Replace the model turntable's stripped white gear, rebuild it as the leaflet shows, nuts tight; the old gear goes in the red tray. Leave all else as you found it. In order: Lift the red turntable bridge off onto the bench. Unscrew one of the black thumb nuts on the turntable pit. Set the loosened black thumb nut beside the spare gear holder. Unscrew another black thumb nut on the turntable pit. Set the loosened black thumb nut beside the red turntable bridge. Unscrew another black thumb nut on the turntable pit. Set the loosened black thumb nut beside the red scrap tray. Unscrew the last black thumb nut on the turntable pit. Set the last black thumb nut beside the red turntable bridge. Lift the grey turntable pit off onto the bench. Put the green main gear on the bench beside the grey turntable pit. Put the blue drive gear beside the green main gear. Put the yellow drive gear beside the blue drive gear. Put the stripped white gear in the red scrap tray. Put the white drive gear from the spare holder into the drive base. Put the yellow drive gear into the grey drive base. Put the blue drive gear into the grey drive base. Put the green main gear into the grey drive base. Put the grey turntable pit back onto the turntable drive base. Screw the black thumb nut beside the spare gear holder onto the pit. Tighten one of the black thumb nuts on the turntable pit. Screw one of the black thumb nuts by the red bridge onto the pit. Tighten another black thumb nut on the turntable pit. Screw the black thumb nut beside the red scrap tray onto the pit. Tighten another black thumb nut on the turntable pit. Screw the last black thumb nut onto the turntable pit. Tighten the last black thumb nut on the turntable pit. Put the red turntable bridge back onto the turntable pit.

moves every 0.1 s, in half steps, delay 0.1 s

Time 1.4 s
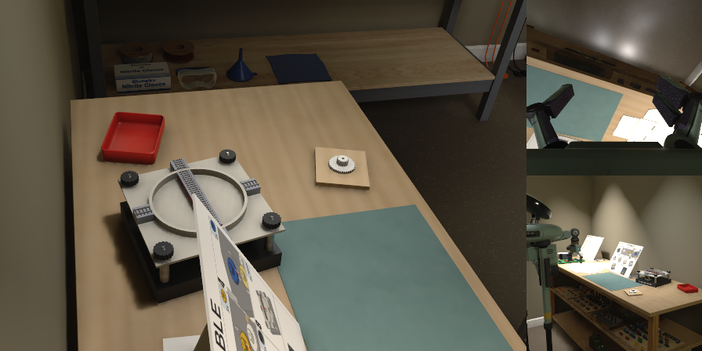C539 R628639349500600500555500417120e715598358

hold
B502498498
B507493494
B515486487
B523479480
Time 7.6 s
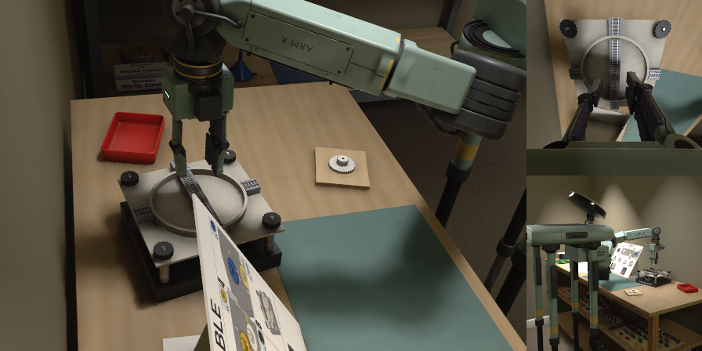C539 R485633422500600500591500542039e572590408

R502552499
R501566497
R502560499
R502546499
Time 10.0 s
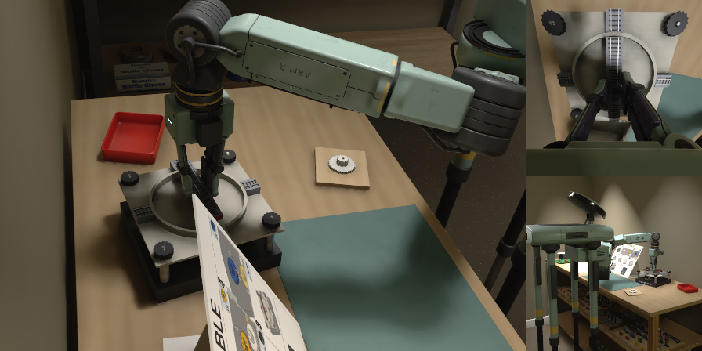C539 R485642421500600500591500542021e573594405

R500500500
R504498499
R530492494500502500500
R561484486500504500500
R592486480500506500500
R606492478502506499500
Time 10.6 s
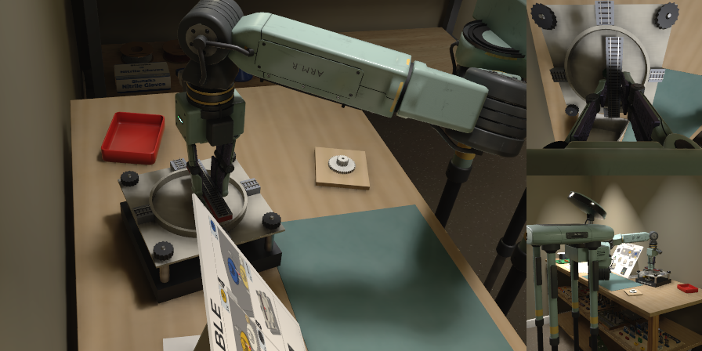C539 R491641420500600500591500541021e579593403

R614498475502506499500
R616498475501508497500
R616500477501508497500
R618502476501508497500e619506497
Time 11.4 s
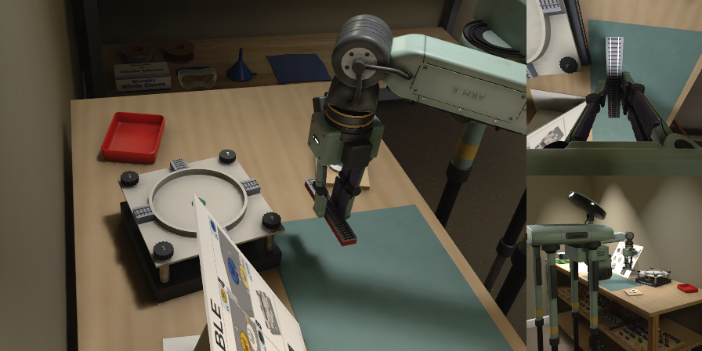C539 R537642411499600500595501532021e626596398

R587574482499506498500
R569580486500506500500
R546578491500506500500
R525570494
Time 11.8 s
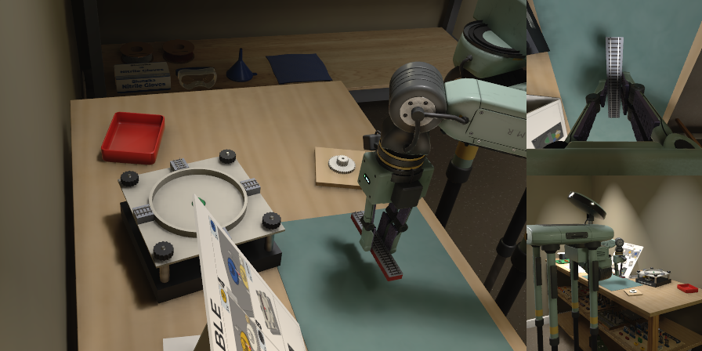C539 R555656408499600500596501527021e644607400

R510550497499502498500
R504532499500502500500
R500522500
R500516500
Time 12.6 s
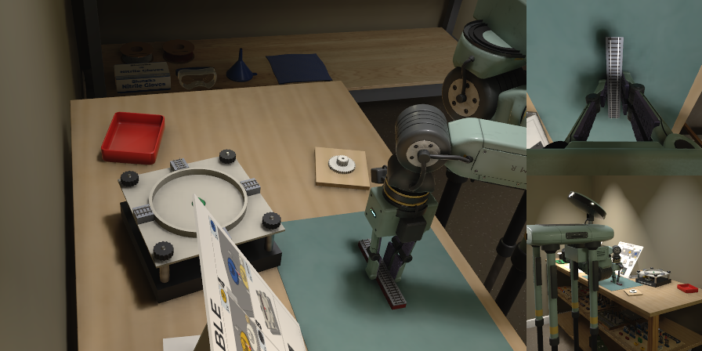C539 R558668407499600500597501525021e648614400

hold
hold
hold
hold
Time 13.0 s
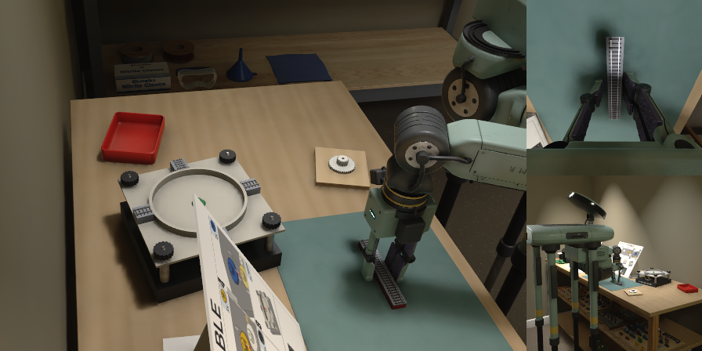C539 R558669407499600500597501525038e648614400

hold
R499488503500502500500
R494458506500506500500
R476432516500522500500
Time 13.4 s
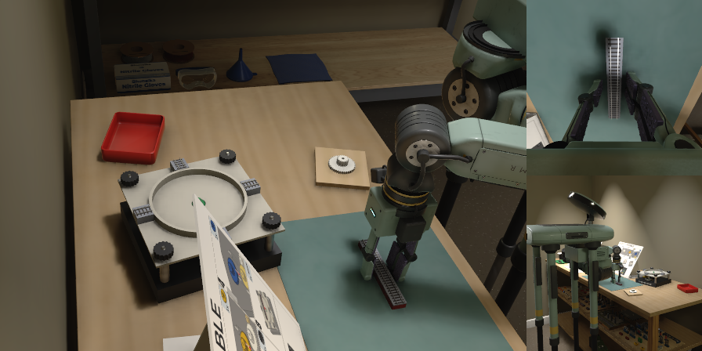C539 R558667407499600500597501524039e648614400

R452428533500542500500
R429438546500562500500
R419450554499570498500
R412454560500576500500
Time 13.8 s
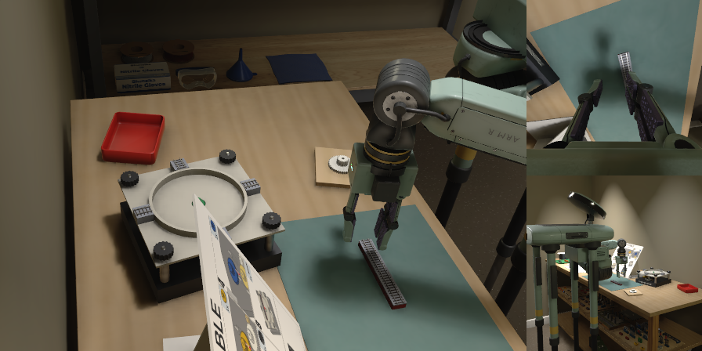C539 R547654414499600500600501492039e638608397

R412458560500576500500
R414458560500576500500
R414460560500576500500
R414464560501576502500e389486507
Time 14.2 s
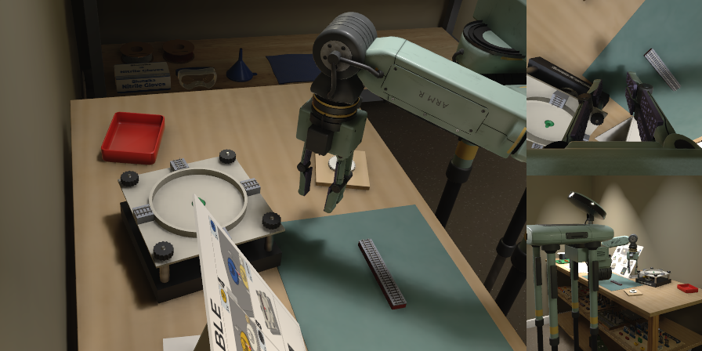C539 R530645426500600500581500442039e614605393

R414466560501576502500e397470519
R412470560500576500500e400460529
R410472561500576500500e395474532
R410476561501576502500e394492535
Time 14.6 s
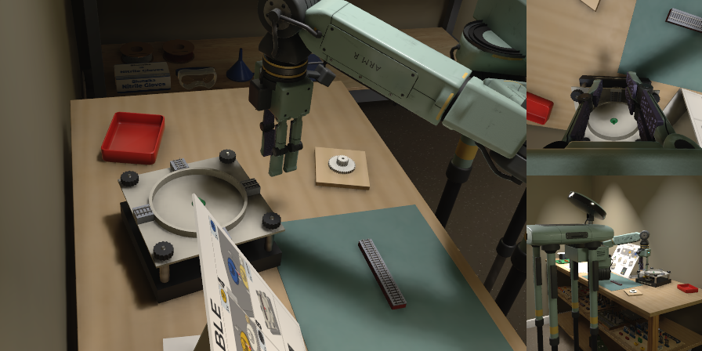C539 R512638438501600500540500408039e592600396

R414480560501574502500
R433492547499566503500
R461510528499556503500
R485518507501536502500
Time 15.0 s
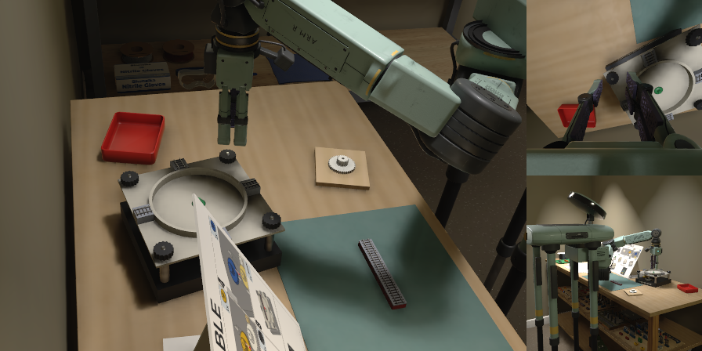C539 R496635449501600500491500400039e571599404

R497512499501518502500
hold
R500500500
hold
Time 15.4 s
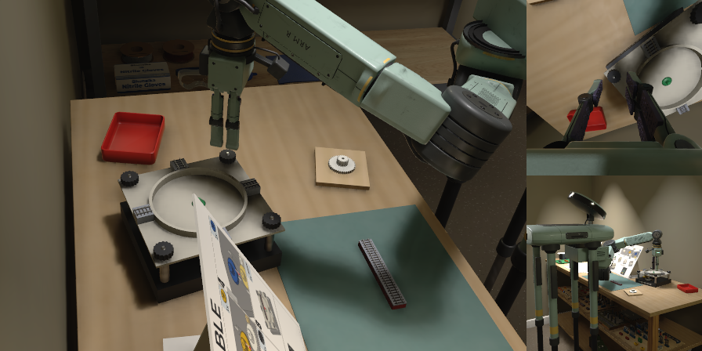C539 R495637449500600500478500402039e569602404

hold
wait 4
R500520500
R500540500
R502546499
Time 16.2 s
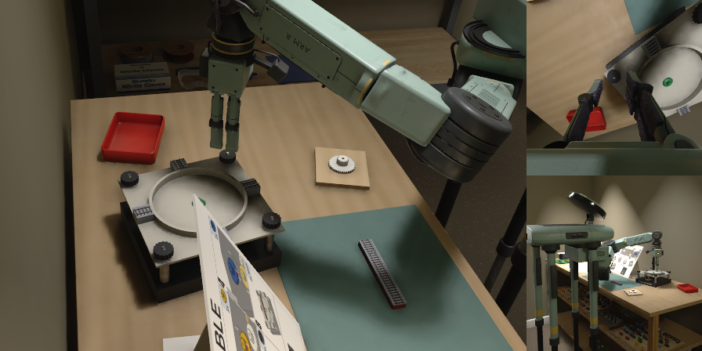C539 R495640449500600500479500402039e569602404

R503534501
R501524502
R500520500
R500512500
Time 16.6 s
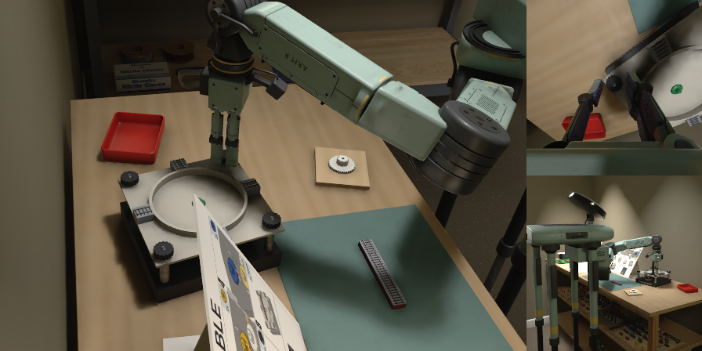C539 R495646450500600500479500402039e569606402

hold
hold
R500500500500500500461
hold
hold
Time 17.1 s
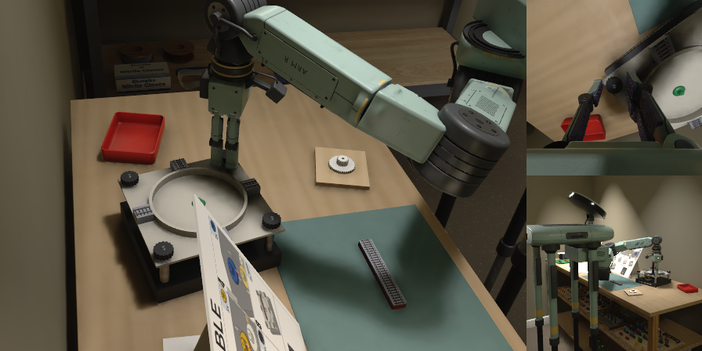C539 R495647449500600500479500402036e569607402

hold
hold
hold
hold
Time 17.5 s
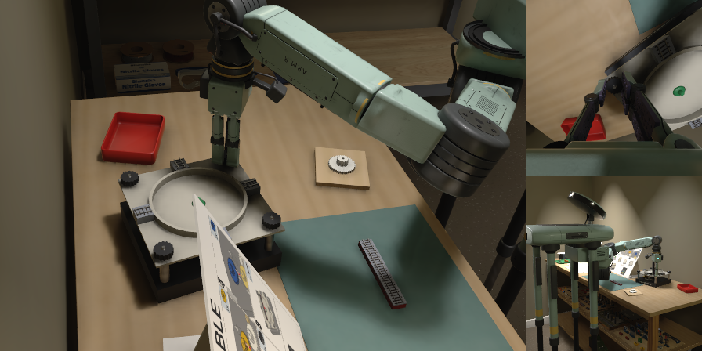C539 R495647450500600500479500402024e569607402

hold
R499500498500474500500
R499500498500430500500
R499500498500396500500
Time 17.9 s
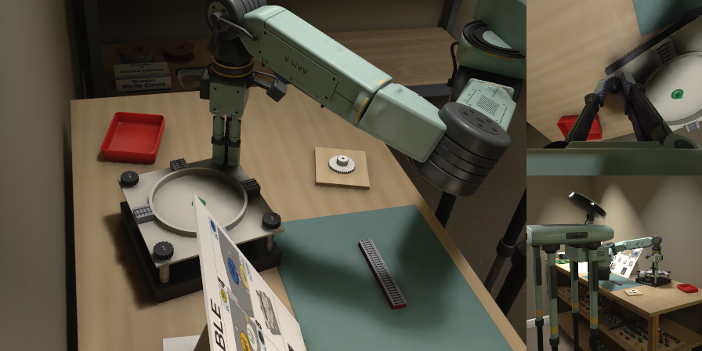C539 R495647450500600500490500400024e570607402

R499500498500382500500
R499500498500382500500
R499500498500380500500e513460508
R499500498500384500500
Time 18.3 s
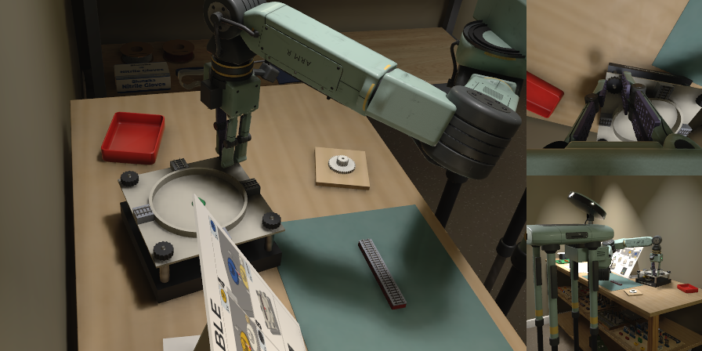C539 R495647450500600500565500424024e571601403

R499500498500382500500e506482504
R499500498500382500500
R499500498500382500500e499504498
R499500498500380500500e501504497
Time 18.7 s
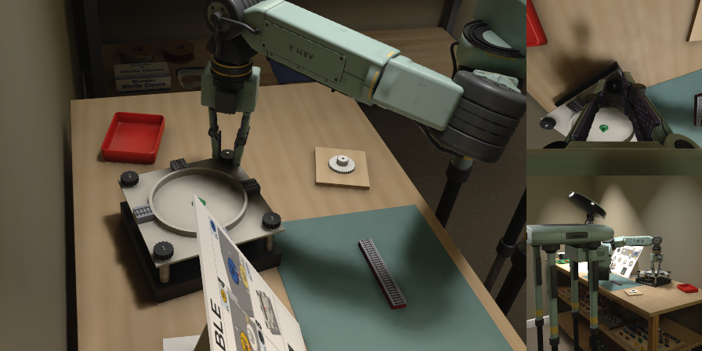C539 R495647450500600500600500496024e573596404

R499500498500380500500e501504497
R501500497500380500500e502500499
R501500497500382500500
R501500497500384500500e502500499
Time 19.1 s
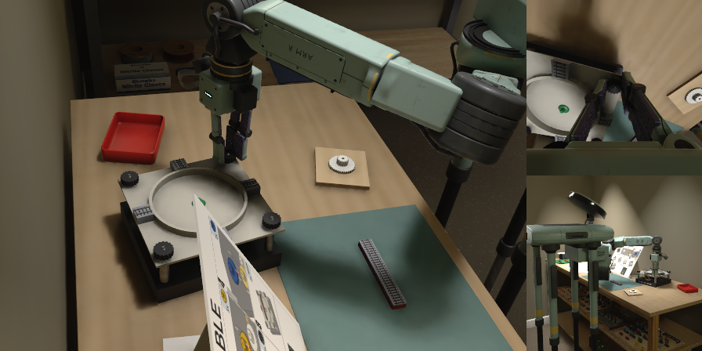C539 R495647450500600500569500572024e573596404

R502500499500384500500e501504497
R502500499500382500500e500514494
R502502499500382500500
R502502499500382500500e501504497
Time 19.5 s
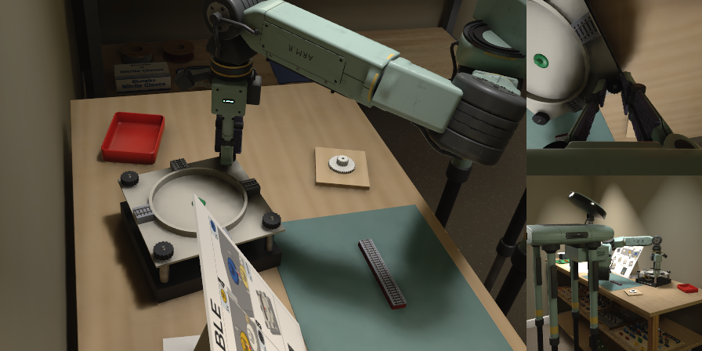C539 R495647449500600500494500600024e573596404

R502502499500382500500e502500499
R502502499500382500500e502500499
R500502500500380500500e502500499
R500502500500382500500e503494501
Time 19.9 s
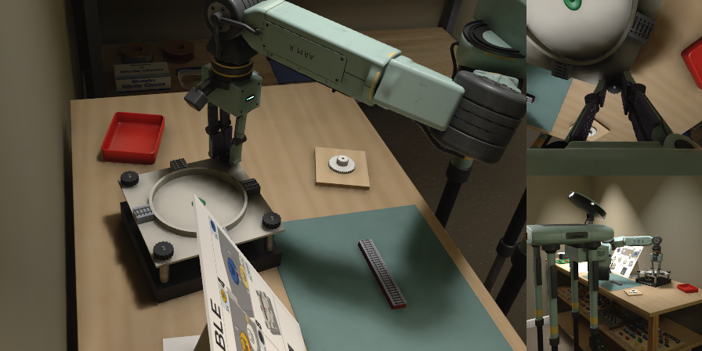C539 R495647449500600500422500562024e573596404

R500502500500384500500e499504498
R500502500500384500500
R500502500500382500500e503494501
R500502500500408500500e497506499
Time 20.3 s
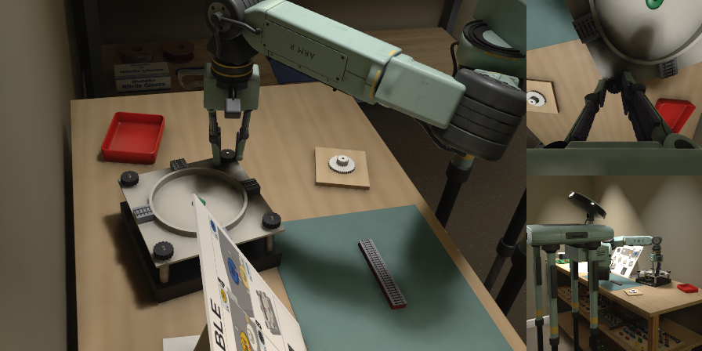C539 R495647449500600500401500485024e573595404

R500502500500450500500
hold
hold
hold
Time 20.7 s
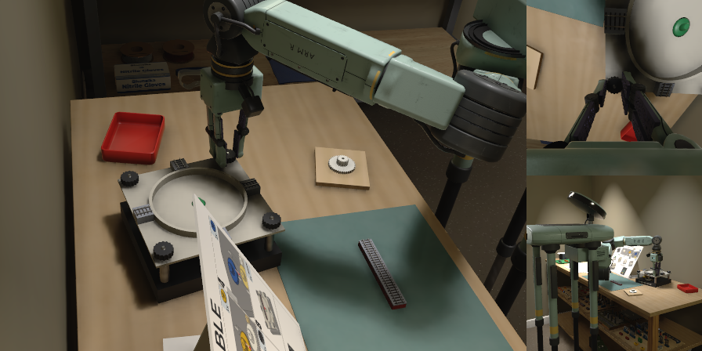C539 R495647449500600500411500454024e573595404

R500502500500510500510
R500502500500526500509
R500502500500562500500
R500500500500594500500e489534491
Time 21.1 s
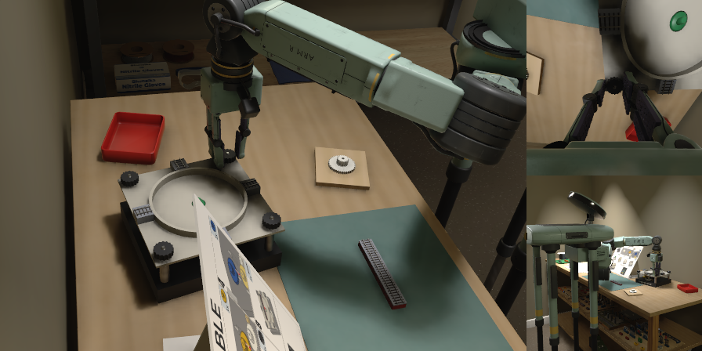C539 R495648449500600500406500465032e573596404

R500500500500610500500
R498500501500612500500
R500500500500612500500
R500500500500614500500e497508499
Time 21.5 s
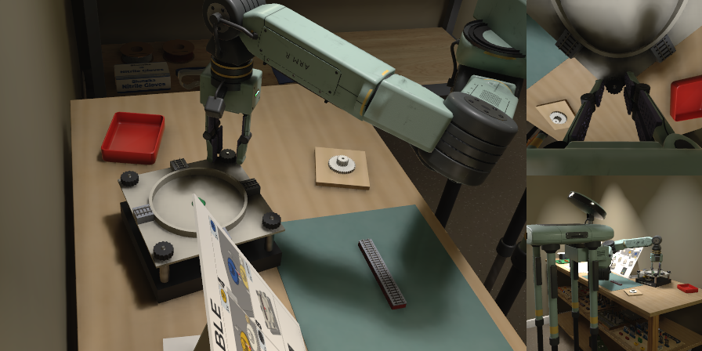C539 R495647449500600500408500540033e571603402

R499500498500612500500
R499498498500612500500
R500500500500616500500e502498499
R500502500501616502500
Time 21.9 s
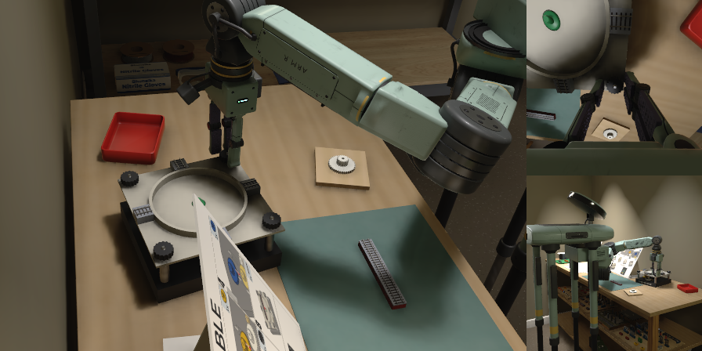C539 R495647449500600500464500593033e570606402

R500500500499614503500e504498499
R500500500500614500500e503492501
R500500500500614500500
R500498500500614500500e501496502
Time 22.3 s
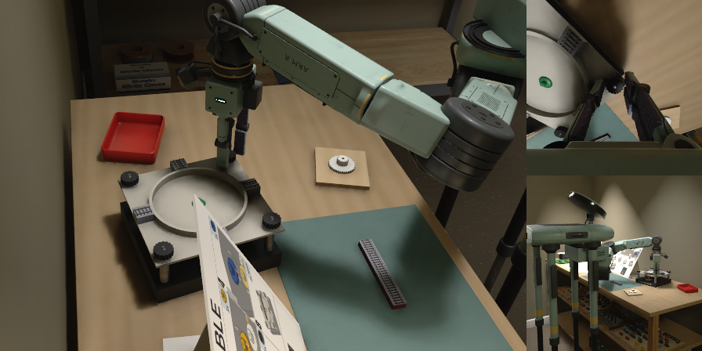C539 R495647449500600500543500590033e570605402

R498500501500614500500e501496502
R500500500498612501500
R501500502500612500500e498500501
R500502500500614500500e500498500
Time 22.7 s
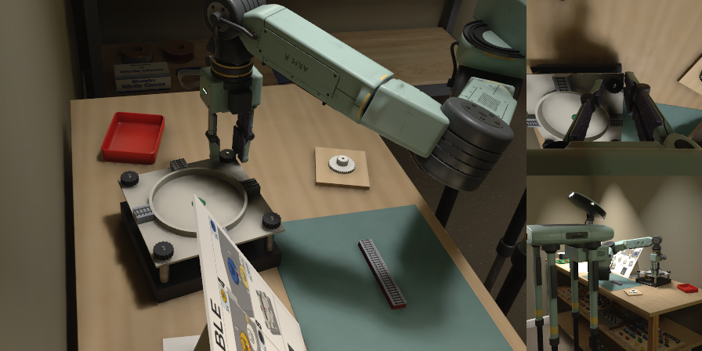C539 R495647449500600500595500532033e570605402

R500500500500614500500
R500500500500614500500e504498499
R500500500500612500500e501494502
R500498500500612500500e500500500
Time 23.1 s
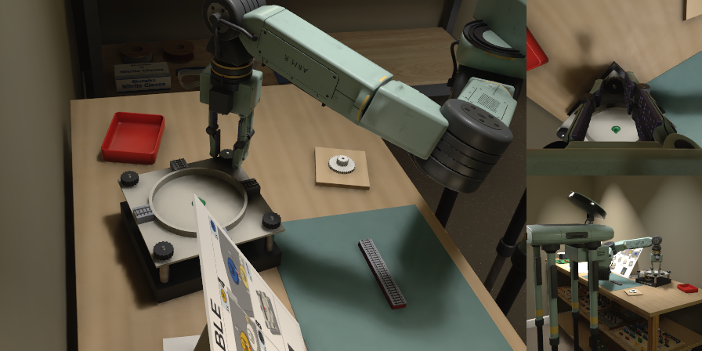C539 R495648449500600500589500454033e570605402

R500500500500614500500e501494502
R500502500500614500500
R500500500500616500500
R500500500500610500467
